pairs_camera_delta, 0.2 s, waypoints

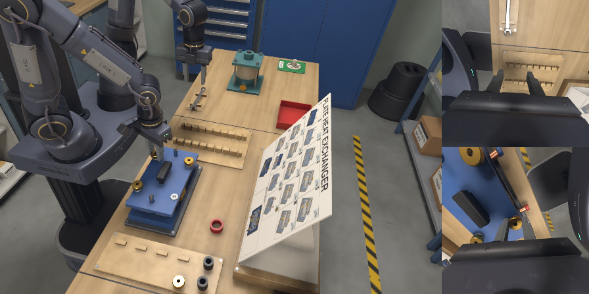R -198 20 934, -4 74 68, -80 -43 42, 27. L -91 -237 1075, -4 74 67, 97 19 -15, 50. Base. Camera 756, 4 -74 -67

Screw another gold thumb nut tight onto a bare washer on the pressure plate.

R: position x=+0 y=+0 z=+0 rotation rx=+0.0 ry=+0.6 rz=+0.7 grip=+15 | L: position x=+0 y=+0 z=+0 rotation rx=+0.0 ry=+0.0 rz=-0.1 | base forward=+0 left=+0 turn_left=+0.0
